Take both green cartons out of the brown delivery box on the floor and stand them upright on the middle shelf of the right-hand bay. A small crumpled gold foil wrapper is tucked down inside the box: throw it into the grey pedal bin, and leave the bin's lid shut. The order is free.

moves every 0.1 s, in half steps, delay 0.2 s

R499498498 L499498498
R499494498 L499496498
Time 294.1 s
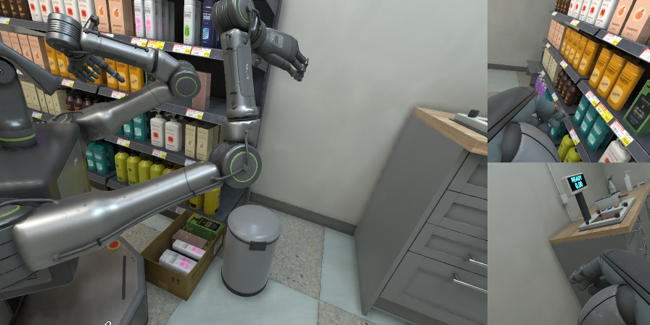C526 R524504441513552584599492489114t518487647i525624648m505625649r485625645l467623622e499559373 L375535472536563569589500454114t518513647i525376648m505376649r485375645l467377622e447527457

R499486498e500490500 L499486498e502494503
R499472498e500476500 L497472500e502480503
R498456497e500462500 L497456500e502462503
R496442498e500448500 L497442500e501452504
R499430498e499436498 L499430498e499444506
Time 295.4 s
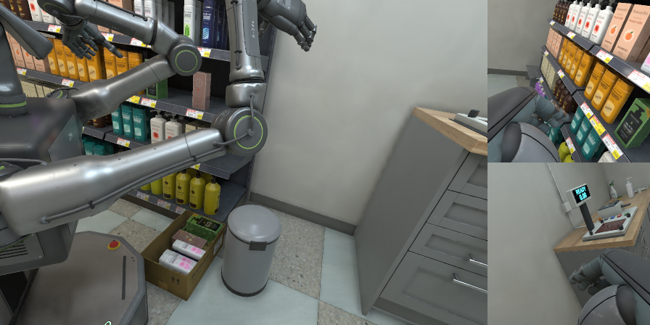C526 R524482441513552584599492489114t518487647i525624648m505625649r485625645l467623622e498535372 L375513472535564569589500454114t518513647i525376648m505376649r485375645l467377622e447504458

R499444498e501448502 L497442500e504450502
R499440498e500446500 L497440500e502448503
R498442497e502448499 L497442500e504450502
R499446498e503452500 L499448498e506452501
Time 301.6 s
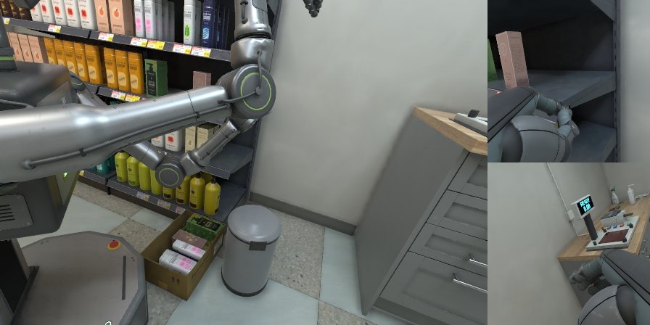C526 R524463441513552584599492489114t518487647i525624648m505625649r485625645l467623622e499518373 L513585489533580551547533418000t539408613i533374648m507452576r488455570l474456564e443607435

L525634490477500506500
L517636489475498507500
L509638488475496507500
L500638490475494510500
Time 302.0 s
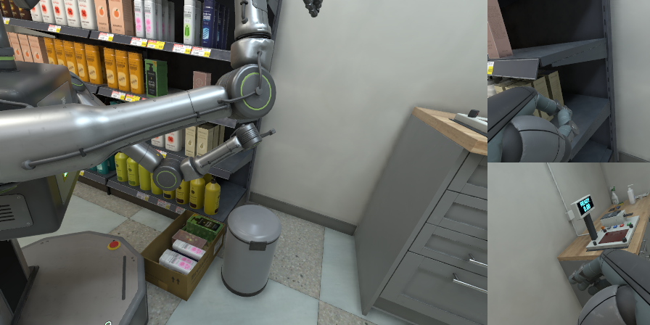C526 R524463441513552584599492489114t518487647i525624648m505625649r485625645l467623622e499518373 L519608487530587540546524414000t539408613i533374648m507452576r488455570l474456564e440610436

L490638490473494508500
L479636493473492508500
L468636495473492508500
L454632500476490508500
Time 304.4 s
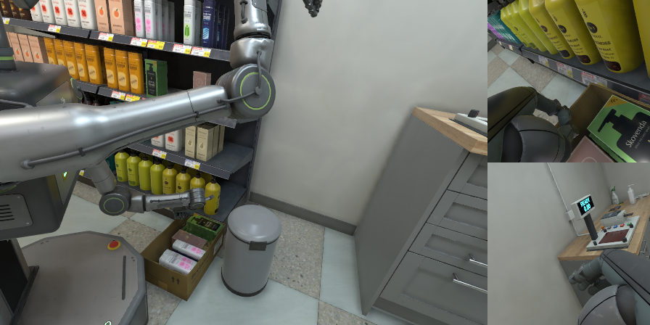C526 R524463441513552584599492489114t518487647i525624648m505625649r485625645l467623622e499518373 L448712485505600497574494433000t539408613i533374648m507452576r488455570l474456564e385649438

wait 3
L500496500
hold
hold
L496534501
L492570503
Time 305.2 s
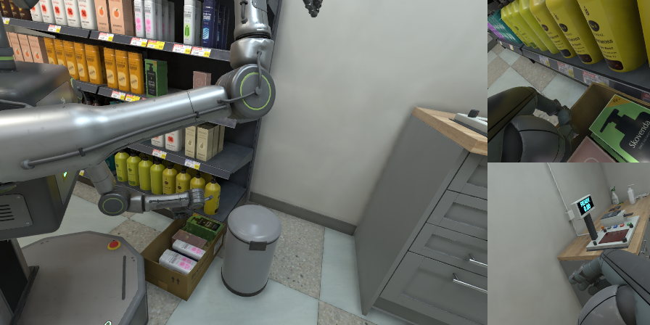C526 R524463441513552584599492489114t518487647i525624648m505625649r485625645l467623622e499518373 L447712485504600497574495433000t539408613i533374648m507452576r488455570l474456564e385649438

L490600503
L492604503
L494590502
L496574501
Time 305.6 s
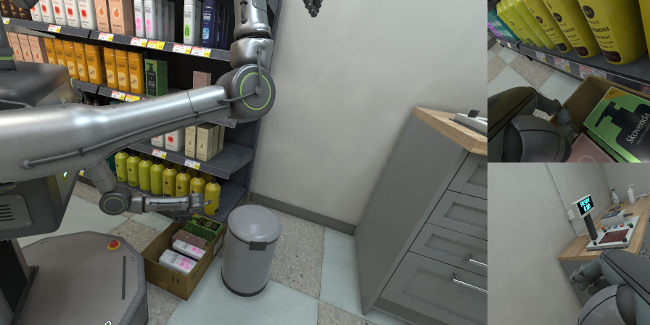C526 R524463441513552584599492489114t518487647i525624648m505625649r485625645l467623622e499518373 L446723486504600496574495432000t539408613i533374648m507452576r488455570l474456564e386648441

L497562500
L500554497
L508538497
L515520493i501496498
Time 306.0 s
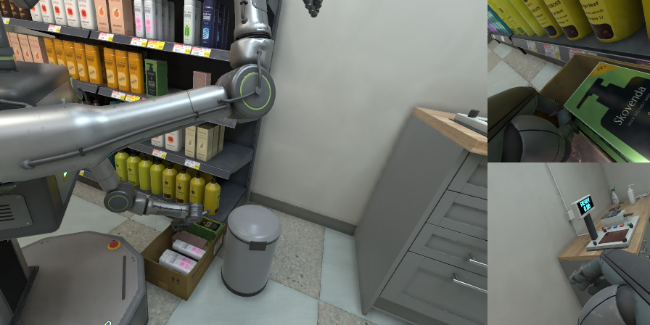C526 R524463441513552584599492489114t518487647i525624648m505625649r485625645l467623622e499518373 L446736486504600497574495433000t539408613i533374648m507452576r488455570l474456564e390647443

L525506490i501496498
L530500487i501497497
L533500484i502499498
L535496486i503501498
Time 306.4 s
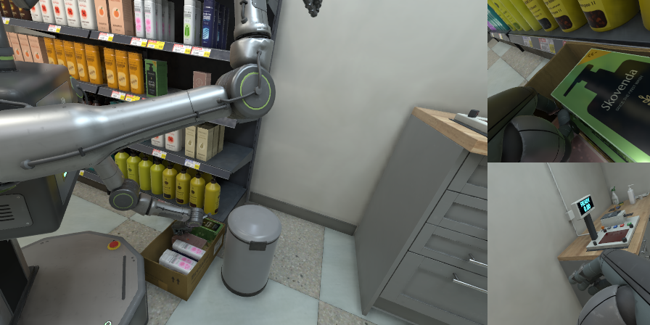C526 R524463441513552584599492489114t518487647i525624648m505625649r485625645l467623622e499518373 L448740485503600497574496433000t539408613i532367645m507452576r488455570l474456564e395645444

L531496488i502504499
L527492492i501503500
L514470502i501503501
L495446514500502500500i501504501
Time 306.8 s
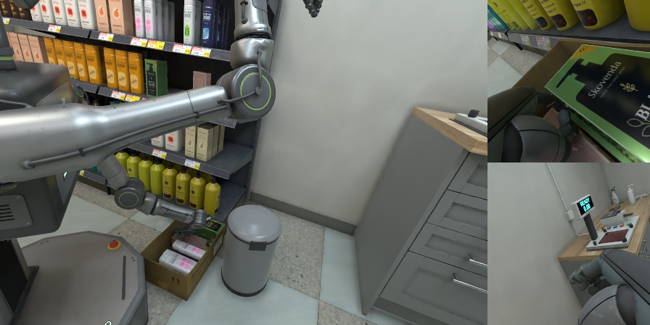C526 R524463441513552584599492489114t518487647i525624648m505625649r485625645l467623622e499518373 L452740483504600497574495433000t539408613i534364641m507452576r488455570l474456564e400642445

L480432523500512503500i500503502
L480432526498522504500
L487438523497532505500t500499500i499500501
L494446522497538505500t501498498
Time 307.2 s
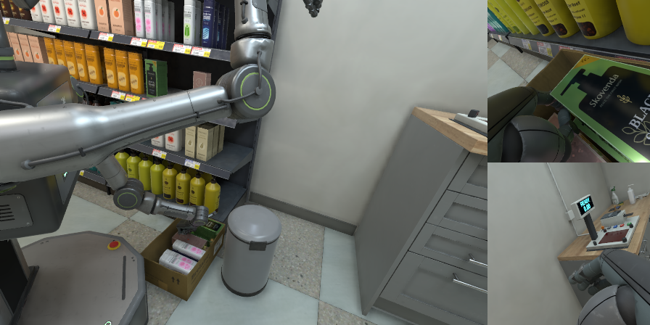C526 R524463441513552584599492489114t518487647i525624648m505625649r485625645l467623622e499518373 L453732485504600496572495431000t539409614i535370644m507452576r488455570l474456564e394645443

L499450521497540505500t502496495
L503454520497540505500
L514462517498532504500
L521476511
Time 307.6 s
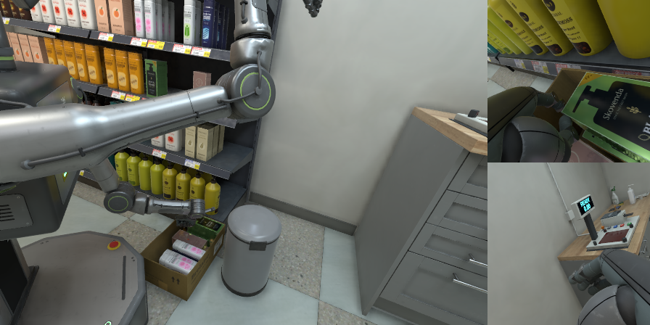C526 R524463441513552584599492490114t518487647i525624648m505625649r485625645l467623622e499518373 L451725486499600492557494418000t535413620i534370644m507452576r488455570l474456564e387648440

L528488503t505492489
L531490501t505491488
L527482502502502496500t505491487
L518470504501504494500t505491487
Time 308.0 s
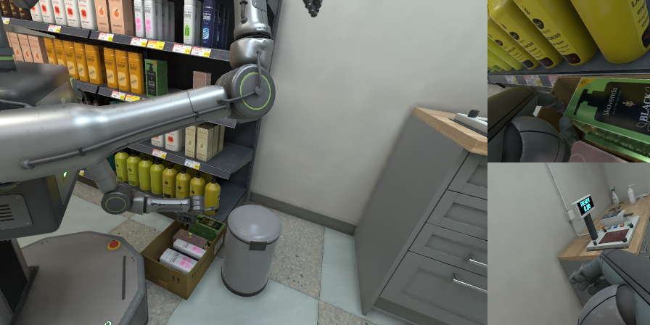C526 R524463442513552584599492490114t518487647i525624648m505625649r485625645l467623622e499518373 L452723486496600491549494413000t536411618i534370644m507452576r488455570l474456564e388647440

L513458507501504492500t505492487
L510452510498504491500t506493489i500501501
L508448507497506490500
L505442504495510487500t505496493i501502501
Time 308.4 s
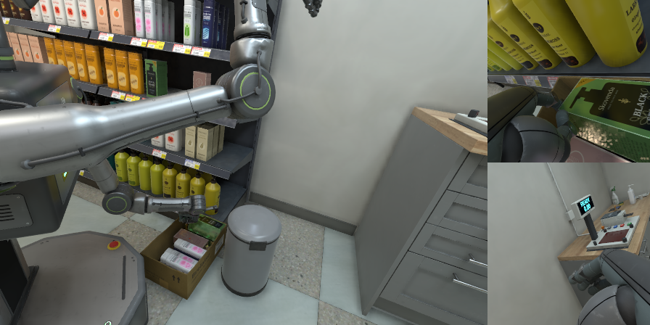C526 R524463441513552584599492489114t518487647i525624648m505625649r485625645l467623622e499518373 L454719486499600491549492413000t537406611i534368643m507452576r488455570l474456564e387648439

L504434499495516484500t503497494
L504428495495520481500t501498496i501504502
L503426490494522479500t498502504
L504428489494524477500t497504507
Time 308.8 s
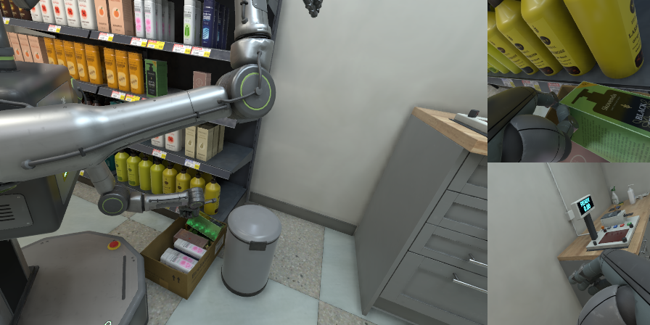C526 R524463441513552584599492489114t518487647i525624648m505625649r485625645l467623622e499518373 L456710486507599488545487411000t543402604i534367644m507452576r488455570l474456564e382649438

L507432487496524475500t497504507i500499500
L512436486496526475500t498503504i500499499
R499498498 L518442484497524474500
L522448483497524474500
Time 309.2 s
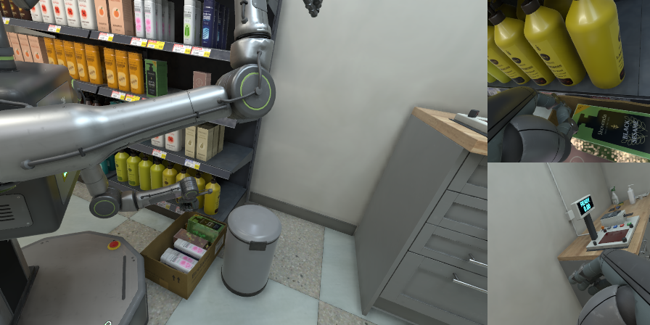C526 R524463441513552584599492489114t518487647i525624648m505625649r485625645l467623622e499518373 L457698484518597484530479407000t539406611i535370645m507452576r488455570l474456564e376651435

L528456481497524474500
L532462480499524473500
L537470479499522473500
L541476478501522472500
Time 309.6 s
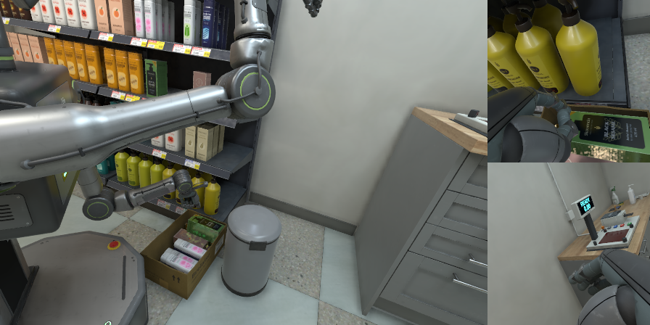C526 R524463441513552584599492490114t518487647i525624648m505625649r485625645l467623622e499518373 L462690481529594479514475404000t539407612i535370644m507452576r488455570l474456564e372652433

L547482479501522472500
L550490476501522472500
L552498475502520473500
L552506475502520473500
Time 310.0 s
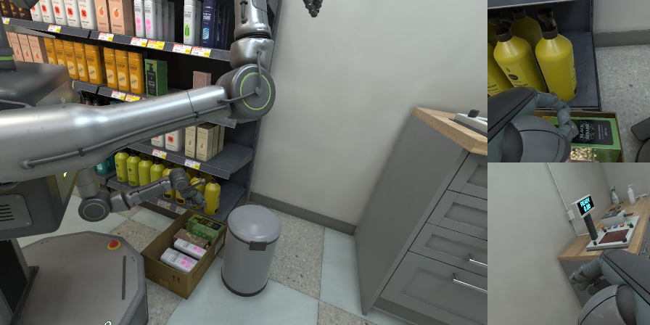C526 R524463441513552584599492489114t518487647i525624648m505625649r485625645l467623622e499518373 L469686478540588475497474403000t539407612i535370644m507452576r488455570l474456564e370652431

L553512477503518475500
L550514479503516475500
L532496493503512472500
L507474509505510468500
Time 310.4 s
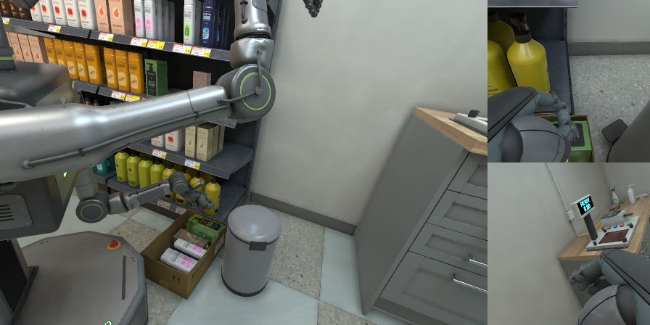C526 R524463441513552584599492489114t518487647i525624648m505625649r485625645l467623622e499518373 L478687474549582471483477404000t539407612i535370644m507452576r488455570l474456564e369652429

L476472541506508462500
L454488571506508459500
L440506592507508457500
L435516602507510457500
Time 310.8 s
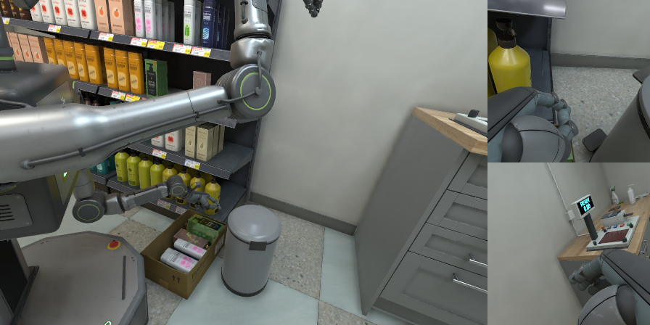C526 R524463441513552584599492489114t518487647i525624648m505625649r485625645l467623622e499518373 L480684476561574470473484405000t539407612i535370644m507452576r488455570l474456564e360653433

L437516598505508458500
L440516592505508461500
L451512577504506466500
L467508551
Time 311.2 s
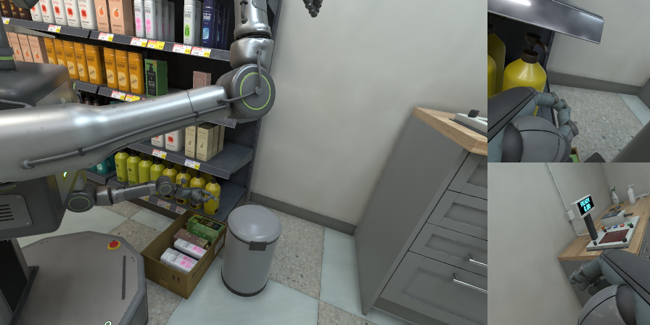C526 R524463441513552584599492489114t518487647i525624648m505625649r485625645l467623622e499518373 L471686491575558469465494406000t539407612i535370644m507452576r488455570l474456564e342652449

hold
hold
hold
hold
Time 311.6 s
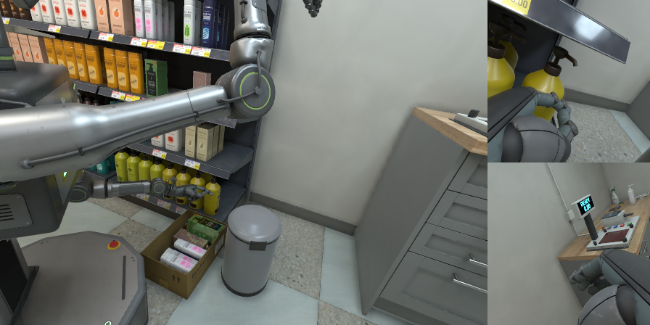C526 R524463442513552584599492489114t518487647i525624648m505625649r485625645l467623622e499518373 L466687500580550468463500407000t539407612i535370644m507452576r488455570l474456564e337651455

Lt500501502i499500500
Lt499516518i495501502m500500502
Lt494545534i490503503m500499506r500500502l500499501
Lt488575534i488506503m501499507r500499504l501499503
Lt484583517i489506502m501497509r500498507
